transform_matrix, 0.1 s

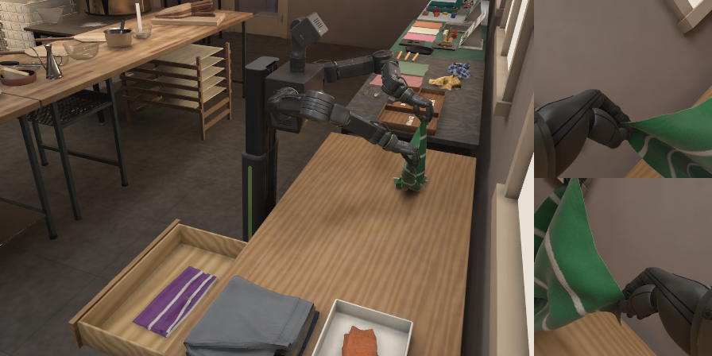R 583 -164 1020, 38 13 -92, 89 21 40, 0, tips 14 35 106, 19 43 106, 4 40 104, -11 38 102, -23 40 92. L 594 33 1117, 45 -9 -89, -87 17 -45, 0, tips 13 -31 103, 18 -39 105, 4 -35 104, -10 -39 103, -24 -40 91. Base. Camera 691 -1809 1836, -34 80 -49, 92 40 1
right matrix: -0.242 0.893 0.379 0.583 0.970 0.210 0.126 -0.164 0.033 0.398 -0.917 1.020; gripper: 0.000; thumb: 0.014 0.035 0.106; index: 0.019 0.043 0.106; middle: 0.004 0.040 0.104; ring: -0.011 0.038 0.102; little: -0.023 0.040 0.092
left matrix: -0.191 -0.874 0.446 0.594 -0.982 0.169 -0.089 0.033 0.003 -0.455 -0.891 1.117; gripper: 0.000; thumb: 0.013 -0.031 0.103; index: 0.018 -0.039 0.105; middle: 0.004 -0.035 0.104; ring: -0.010 -0.039 0.103; little: -0.024 -0.040 0.091
base: 0.000 0.000 0.000

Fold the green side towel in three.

right matrix: -0.196 0.881 0.430 0.589 0.981 0.180 0.078 -0.154 -0.009 0.437 -0.899 1.053; gripper: 0.001; thumb: 0.017 0.071 0.086; index: 0.015 0.022 0.095; middle: 0.004 0.032 0.100; little: -0.023 0.040 0.091
left matrix: -0.166 -0.879 0.447 0.598 -0.986 0.147 -0.078 0.060 0.003 -0.454 -0.891 1.125; thumb: 0.016 -0.057 0.090; index: 0.015 -0.022 0.095; middle: 0.004 -0.029 0.100; ring: -0.010 -0.038 0.103; little: -0.023 -0.039 0.091
